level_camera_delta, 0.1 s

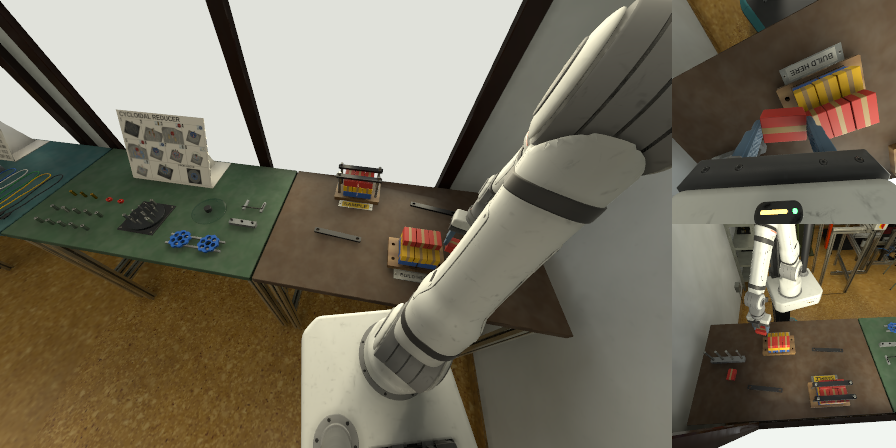R 375 583 364, 1 100 0, -88 1 48, 59. Base. Camera 741, 0 79 61, 100 0 0

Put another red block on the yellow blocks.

R454501508500471501490 B500500500
